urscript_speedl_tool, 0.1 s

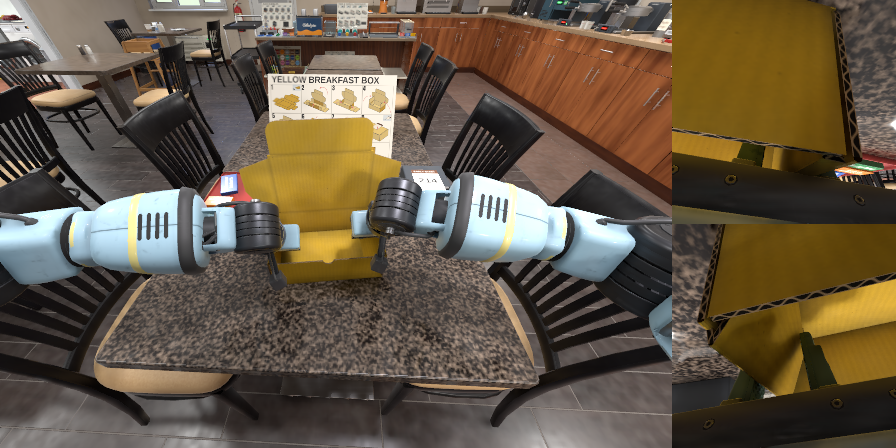R 81 417 401, -6 84 53, -100 -1 -9, 33. L -135 433 380, -7 82 57, -100 -3 -8, 28. Base. Head 0 44. Camera 1221, 0 69 72, 100 0 0

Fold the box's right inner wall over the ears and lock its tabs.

speedl(in_tool([0.001, -0.004, 0.006, -0.02, -0.04, -0.03]), a=5) # right
rq_move(178) # right
speedl(in_tool([0.000, 0.000, 0.000, 0.00, 0.00, 0.00]), a=5) # left
rq_move(189) # left
set_base([0.000, 0.000, 0.00])
set_head([0.00, 0.00])
